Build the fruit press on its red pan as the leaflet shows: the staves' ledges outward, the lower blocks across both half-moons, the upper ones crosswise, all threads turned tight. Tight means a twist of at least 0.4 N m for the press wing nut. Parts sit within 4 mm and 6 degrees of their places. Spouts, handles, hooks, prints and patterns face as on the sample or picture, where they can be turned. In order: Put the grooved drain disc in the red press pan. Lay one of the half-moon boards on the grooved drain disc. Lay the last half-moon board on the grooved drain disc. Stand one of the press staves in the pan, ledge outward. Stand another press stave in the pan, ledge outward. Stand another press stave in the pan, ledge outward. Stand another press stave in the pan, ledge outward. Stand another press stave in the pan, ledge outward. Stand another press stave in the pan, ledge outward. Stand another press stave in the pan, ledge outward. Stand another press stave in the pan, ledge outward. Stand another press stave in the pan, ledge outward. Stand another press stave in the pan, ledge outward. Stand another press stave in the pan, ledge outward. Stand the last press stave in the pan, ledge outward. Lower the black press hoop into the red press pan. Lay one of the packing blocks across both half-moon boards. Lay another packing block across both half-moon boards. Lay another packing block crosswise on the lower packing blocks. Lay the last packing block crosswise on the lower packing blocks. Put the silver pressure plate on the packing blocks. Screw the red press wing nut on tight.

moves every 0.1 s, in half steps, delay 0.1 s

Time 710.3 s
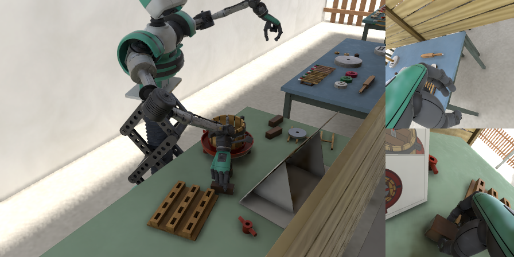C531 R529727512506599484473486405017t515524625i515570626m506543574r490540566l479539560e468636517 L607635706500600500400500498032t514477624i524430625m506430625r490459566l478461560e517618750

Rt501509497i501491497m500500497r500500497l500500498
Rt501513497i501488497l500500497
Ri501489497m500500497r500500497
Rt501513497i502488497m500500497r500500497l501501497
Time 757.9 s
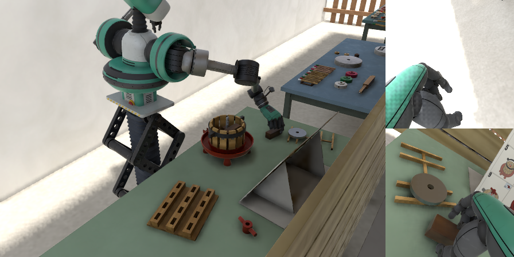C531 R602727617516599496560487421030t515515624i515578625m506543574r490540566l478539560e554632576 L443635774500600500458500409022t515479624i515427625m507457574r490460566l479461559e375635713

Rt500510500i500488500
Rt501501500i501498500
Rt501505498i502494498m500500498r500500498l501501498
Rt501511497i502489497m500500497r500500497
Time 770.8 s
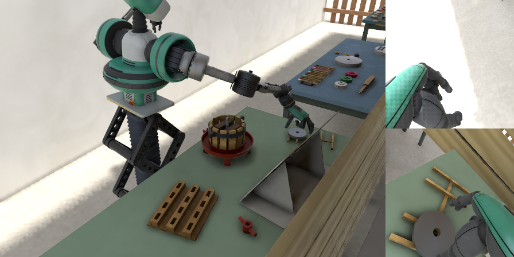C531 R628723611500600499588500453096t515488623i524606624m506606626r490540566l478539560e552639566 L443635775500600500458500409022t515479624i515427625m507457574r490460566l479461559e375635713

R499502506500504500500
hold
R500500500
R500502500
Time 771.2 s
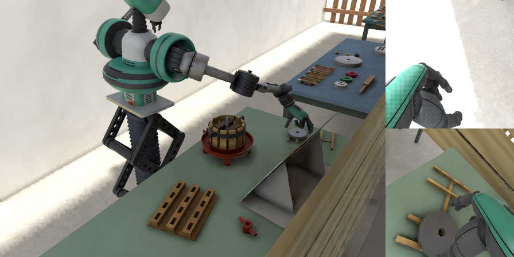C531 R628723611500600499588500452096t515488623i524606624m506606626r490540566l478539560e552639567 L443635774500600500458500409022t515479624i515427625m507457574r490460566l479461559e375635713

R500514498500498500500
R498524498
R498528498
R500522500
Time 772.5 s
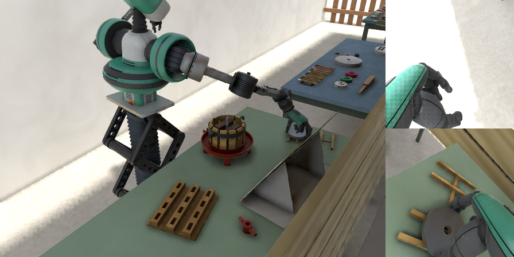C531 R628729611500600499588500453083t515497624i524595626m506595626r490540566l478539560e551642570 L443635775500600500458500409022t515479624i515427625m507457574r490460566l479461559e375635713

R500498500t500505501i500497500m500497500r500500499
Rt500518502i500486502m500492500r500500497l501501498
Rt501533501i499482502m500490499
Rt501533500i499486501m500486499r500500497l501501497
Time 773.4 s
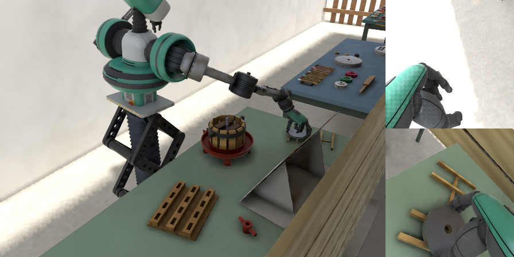C531 R628729611500600500588500453080t515499625i524595626m506594625r490540560l479540555e551642570 L443635774500600500458500409022t515479624i515427625m507457574r490460566l479461559e375635713

R500476500r500501497l500501498
R498454502
R489436502
R472422508500498498500r500501498l500501498
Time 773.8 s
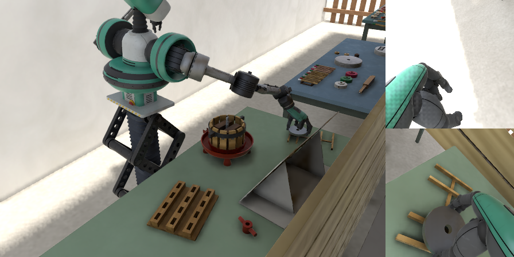C531 R627722611500600499588500453080t515500625i524595626m506594625r490541557l478541553e552639565 L443635775500600500458500409022t515479624i515427625m507457574r490460566l479461559e375635713

R451420514500494500500
R432424519500492500500e502462448
R421428522500492500500t500528499m501484499r499502499e499464453
R417428523500492502500e498470461
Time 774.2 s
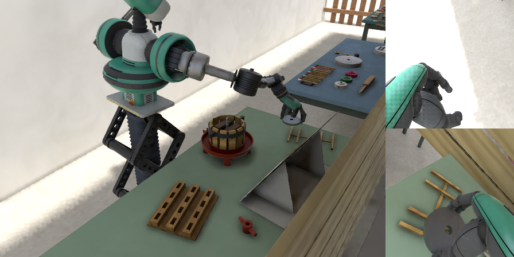C531 R617709614501600500590499456079t515500625i524594626m505595625r490542556l478542551e552634557 L443635774500600500458500409022t515479624i515427625m507457574r490460566l479461559e375635713

R415428525500492502500e499474471
R415430525500494502500
R415430525500492502500
R417430525500492502500
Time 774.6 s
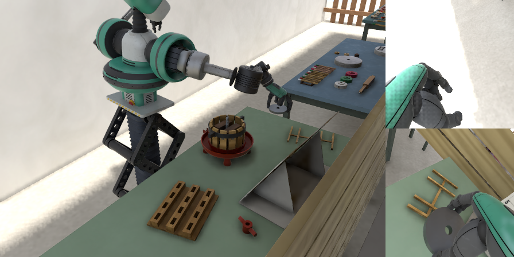C531 R597693620501600500592499461079t515500625i524594626m505595625r489543555l478542551e552627549 L443635775500600500458500409022t515479624i515427625m507457574r490460566l479461559e375635713

R417430523500492500500
R421436522500494502500
R432444519500494502500
R446456518500494502500
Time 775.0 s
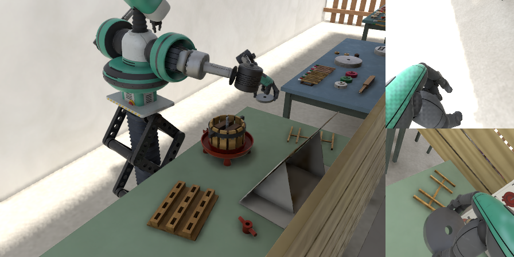C531 R582680624501600500594499465079t515500625i524594626m505595625r489543555l478542551e552625548 L443635774500600500458500409022t515479624i515427625m507457574r490460566l479461559e375635713

R462468512
R479480507
hold
hold
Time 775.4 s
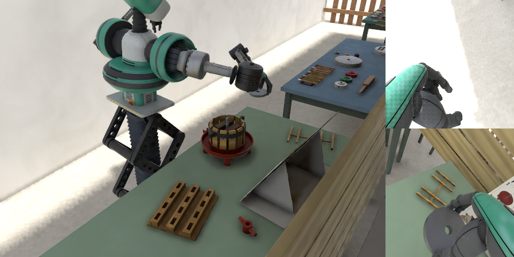C531 R577676626501600500594499467079t515500625i524594626m505595625r489543555l478542551e552624549 L443635775500600500458500409022t515479624i515427625m507457574r490460566l479461559e375635713

R500496500
hold
B496500500
B487499501
B473498501
Rt499528499i497487500m502483498 B460497502
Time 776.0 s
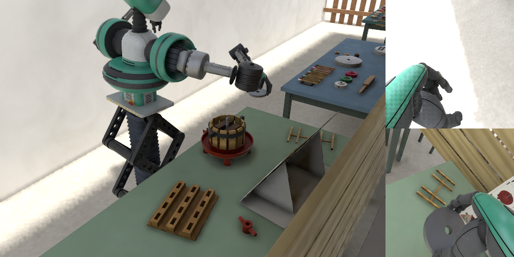C531 R575677624500600499594500467079t515500625i524594626m505595625r489543555l478542551e549625545 L442636773500600499458499409022t515479624i515427625m507457574r490460566l479461559e371635709

B449496502
B442495503
B436495503
B434495504
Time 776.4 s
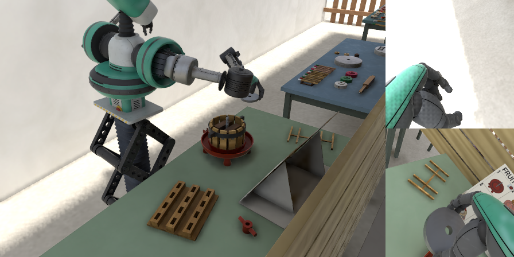C531 R560676608500600500595499468079t514500625i524594626m506595625r489543555l478542551e534624528 L426635755500600500459500409022t515479624i515427625m507457574r490460566l479461559e355635691

B435495503
B440495503
B446496503
B455497503
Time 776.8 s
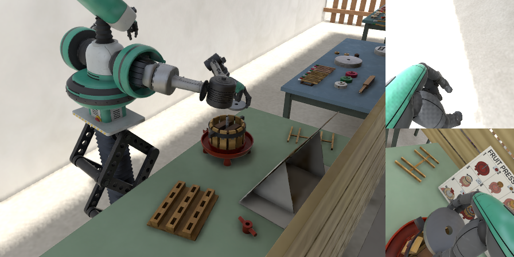C531 R543676588501600500595499469079t514500625i524594626m506595625r489543555l478542551e518624510 L407635735501600500459500409022t515479624i515427625m507457574r490460566l479461559e338635671

B466498502
R503500507t502528499i497487501m501484499 B480499501
hold
hold
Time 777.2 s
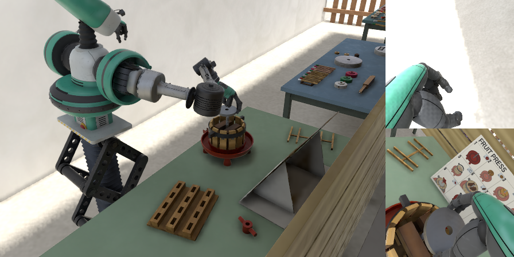C531 R534676579501600500595499469079t514500625i524594626m506595625r489543555l478542551e512625503 L397634725501600500460501408022t515479624i515427625m507457574r490460566l479461559e331635663

hold
hold
hold
hold
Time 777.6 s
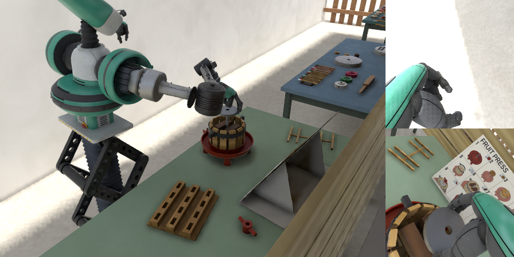C531 R536677581500600499595500469079t515500625i524594626m506595625r489543555l478542551e513625503 L399635727500600500460500408022t515479624i515427625m507457574r490460566l479461559e331635663

hold
hold
hold
hold
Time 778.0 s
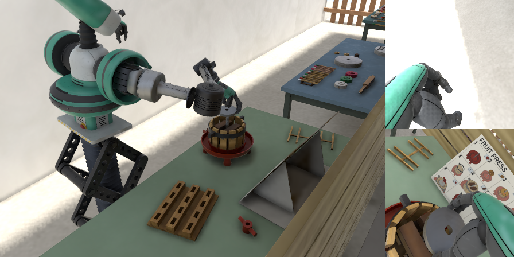C531 R535676580500600500595499469079t515500625i524594626m506595625r489543555l478542551e512625503 L398635726500600500460500408022t515479624i515427625m507457574r490460566l479461559e331635663

R500504500
R500512500
R502518502
R504514503
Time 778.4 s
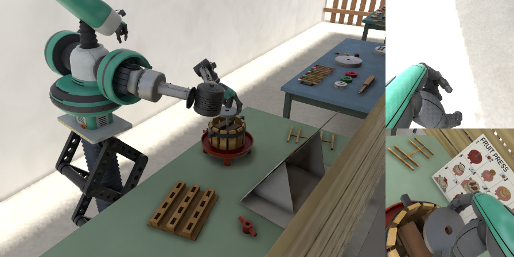C531 R535679581500600500595500469079t515500625i524594626m506595625r489543555l478542551e512625503 L398635726500600500460500408022t515479624i515427625m507457574r490460566l479461559e331635663

R502508502
hold
hold
hold
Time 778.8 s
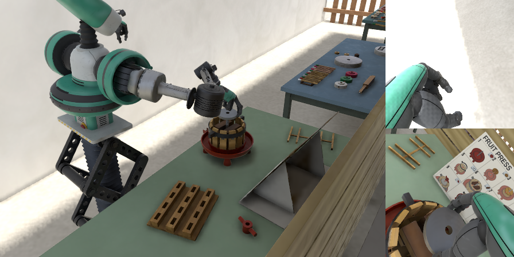C531 R536681581500600500595499469079t515500625i524594626m506595625r489543555l478542551e512626504 L398635726500600500460500408022t515479624i515427625m507457574r490460566l479461559e331635663

hold
R501504506498500500500
R502512511496500499500
R500518510
R499522504
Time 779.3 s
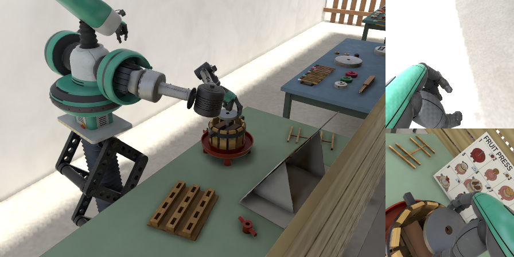C531 R536683582501600498595499469079t515500625i524594626m506595625r489543555l478542551e513627506 L398635726500600500460500408022t515479624i515427625m507457574r490460566l479461559e331635663

R500526500
R500526498
R500528500
R500530502
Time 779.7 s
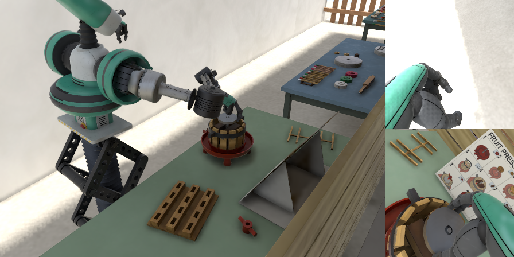C531 R536689582501600498595499469079t515500625i524594626m506595625r489543555l478542551e512629507 L398635726500600500460500408022t515479624i515427625m507457574r490460566l479461559e331635663

R498530500
R498526500
R500514500
hold
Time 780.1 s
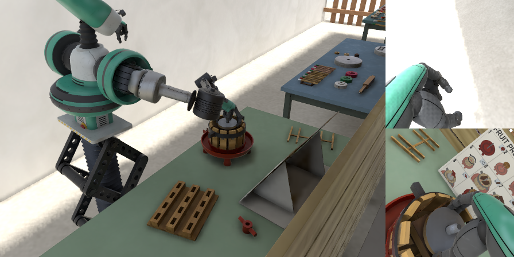C531 R536695583501600498595499469079t515500625i524594626m506595625r489543555l478542551e512631507 L398635726500600500460500408022t515479624i515427625m507457574r490460566l479461559e331635663

hold
hold
R498500500t501521500i498490501m501488499
Rt500507501i499497501m500496500
Rt500499500i500501500m500501500
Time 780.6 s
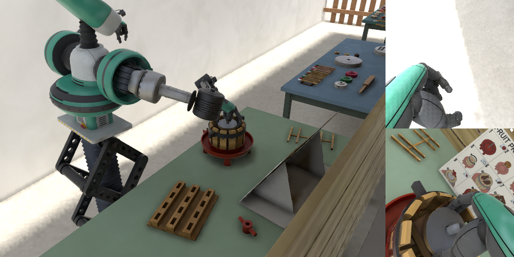C531 R536695583501600498595499469080t515500625i524594626m506595625r489543555l478542551e512632507 L398635726500600500460500408022t515479624i515427625m507457574r490460566l479461559e331635663

Rt500499500i500501500m500501500
Rt500499500i500502500m500502500
Rt500498500i500502500m500502500
Rt500495500i500505500m500506500r500499501l500499501
Rt500490498i500508499m500510500l500500503
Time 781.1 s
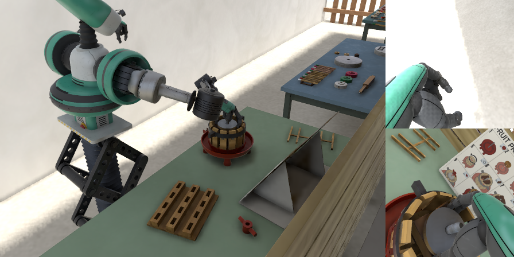C531 R536695583501600498595499469088t515495625i524599626m506599625r490543556l478542551e512632507 L398635726500600500460500408022t515479624i515427625m507457574r490460566l479461559e331635663

Rm500508500r500498506l501498505
Rt500496499i499504499r500499504l501499503
Rr500499507l501498505
Rr500499505l501499504
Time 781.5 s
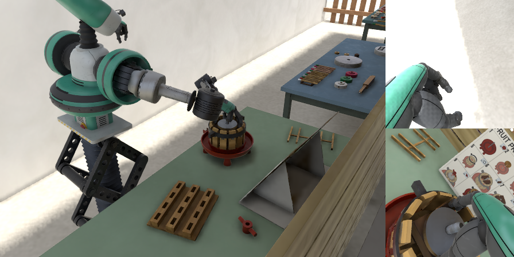C531 R536695583501600498595499469096t515487623i523605624m506606625r490541561l478540556e512632507 L398635726500600500460500408022t515479624i515427625m507457574r490460566l479461559e331635663

Rr500499505l501499503
Rr500500502
Rr500500501l500500501
R500492500
R500486500
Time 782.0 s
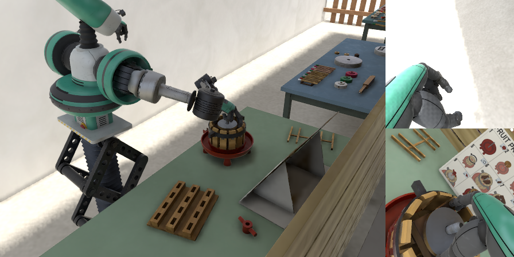C531 R536695582501600498595499469096t515488623i523606624m506606625r490540566l479539559e512631507 L398635726500600500460500408022t515479624i515427625m507457574r490460566l479461559e331635663

R500482500
R500484500
R500488500
hold
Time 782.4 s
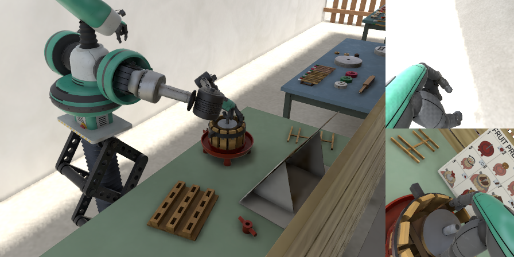C531 R536692583501600498595499469096t515488623i523606624m506606625r490540566l478539560e512631507 L398635726500600500460500408022t515479624i515427625m507457574r490460566l479461559e331635663

hold
hold
R502486498t500505501i500491501m500494500
R505468497t500511501i500486501m500489500
R514446488500496500500t500511501i500486501m500488500
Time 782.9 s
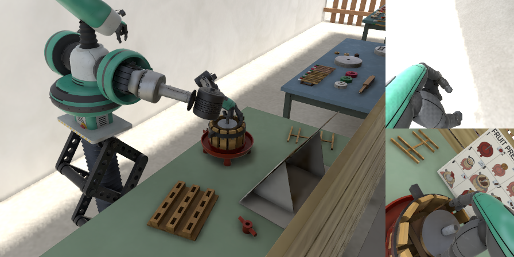C531 R536690582501600498595499469095t515491624i523600625m506603625r490540566l478539560e512630506 L398635726500600500460500408022t515479624i515427625m507457574r490460566l479461559e331635663

R528438478500494500500t500512500i500488500m500488500
R548444457500490500500t500512500i500489500m500488500
R565458436500486500500t500511500i500496500m500489500
R575470423500484500500t500506500i500497500m500495500
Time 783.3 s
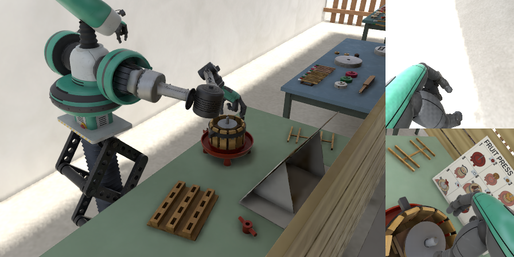C531 R542680578501600498596499473068t515504624i523585626m506589625r490540566l478539560e512625500 L398635726501600500460500408022t515479624i515427625m507457574r490460566l479461559e331635663

R576478419500484500500t500501500m501500500
R574480417500486498500t501507500i500494500m500497500r500500499l501500499
R569480414500484498500t500501500i501499500m500498500r500500501l501500500
R563480411502482500500t500509499i500496499m500494499r500500499l500500499
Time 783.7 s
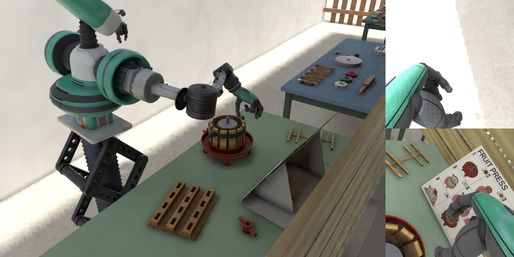C531 R559674559501600498599498485054t515513624i523580626m506583625r490540566l479539559e503616482 L398635726501600500460500408022t515479624i515427625m507457574r490460566l479461559e331635663

R556478406502482500500t500498500i500502500m500500499r500500501l500500501
R548476402500482498500m500501500e450468443
R541476399500482498500e448472449
R531476396500482500500t500498500e443474450
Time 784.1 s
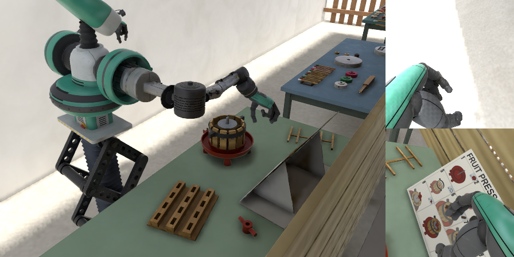C531 R569670542501600499600499497053t515514624i523581625m506581625r490540566l479539560e496610473 L398635726501600500460500408022t515479624i515427625m507457574r490460566l479461559e331635663

R519476394500480500500l500500499
R507474394500480500500
R497476392500480500500
R487476393500480500500
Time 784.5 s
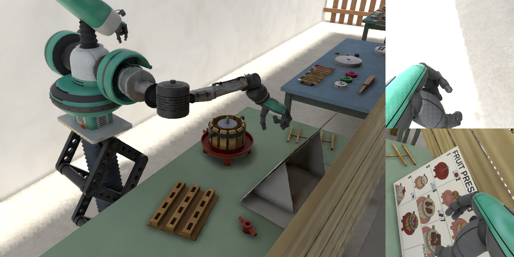C531 R574665521501600499599499511055t515512624i523582626m506582625r490540566l478539560e484604464 L398635726501600500460500408022t515479624i515427625m507457574r490460566l479461559e331635663

R479476393500480500500
R471476394500480500500e430494470
R464476397500482500500e430506472
R458476400500482500500
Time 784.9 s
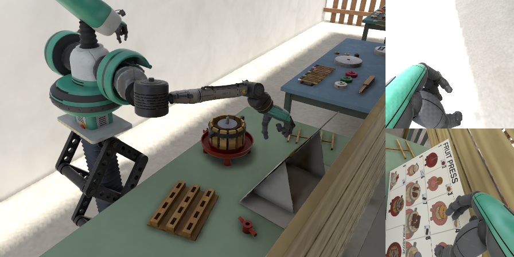C531 R570660499502600499597499525055t515512624i523582626m506582625r490540566l478539559e470600457 L398635726501600500460500408022t515479624i515427625m507457574r490460566l479461559e331635663

R449478403500482502500
R440482405500482502500
R437490413500482500500
R441522426500484500500
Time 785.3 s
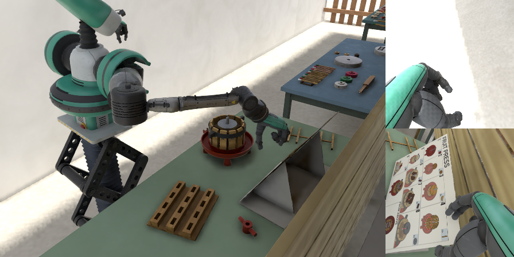C531 R558655476502600500592499538055t515512624i523582626m506582625r490540566l478539559e451604452 L398635726501600500460500408022t515479624i515427625m507457574r490460566l479461559e331635663

R449558439500486502500
R465588456
R478604472500494502500
R486610484
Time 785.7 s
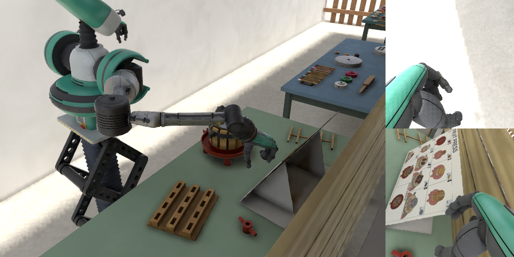C531 R549668464501600501589499545055t515512624i523582626m506582625r490540566l478539559e445612451 L398635726501600500460500408022t515479624i515427625m507457574r490460566l479461559e331635663

R490610488
R489608490500498500500
R489608490
R492608489
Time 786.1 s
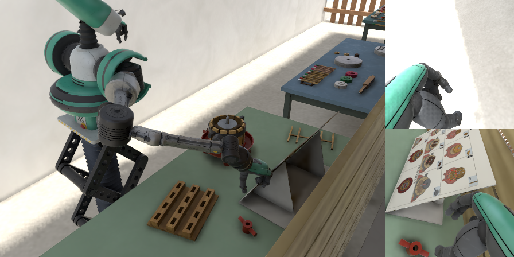C531 R546691462500600501588499547055t515512624i523582626m506582625r490540566l478539559e446621452 L398635726501600500460500408022t515479624i515427625m507457574r490460566l479461559e331635663

R492608489498498500500
R491598490
R493582495
R495560495
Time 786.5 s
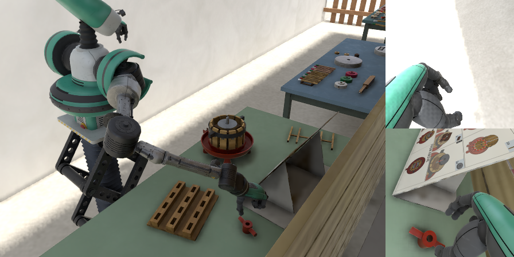C531 R544713460500600501588499548055t515512624i523582626m506582625r490540566l478539559e449631454 L398635726500600500460500408022t515479624i515427625m507457574r490460566l479461559e331635663

R497538495
R498518498
hold
hold
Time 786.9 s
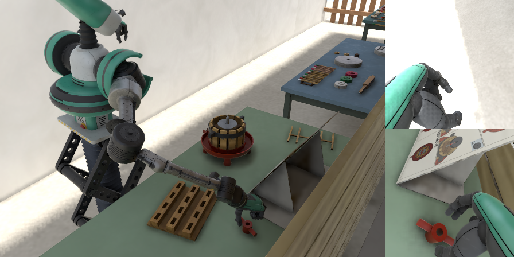C531 R544720459500600500588499548055t515512624i523582626m506582625r490540566l478539559e450635455 L398635726500600500460500408022t515479624i515427625m507457574r490460566l479461559e331635663

hold
R498510500
R498520502500498500500
R498528502
R500528502
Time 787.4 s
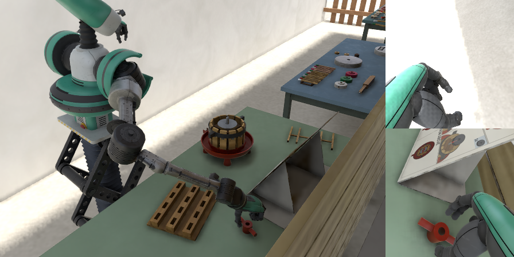C531 R543723459500600500587499549055t515512624i523582626m506582625r490540566l478539559e450637455 L398635726500600500460500408022t515479624i515427625m507457574r490460566l479461559e331635663

R500526500
R502522500
R500512500
R500504500
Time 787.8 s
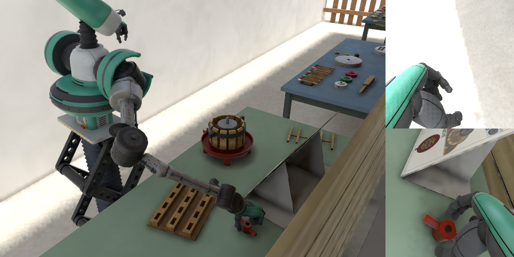C531 R543728460500600500587499549055t515512624i523582626m506582625r490540566l478539559e452640457 L398635726500600500460500408022t515479624i515427625m507457574r490460566l479461559e331635663

hold
hold
Rt500505500i500495500m500495500
hold
Rt500505500i500495500m500495500
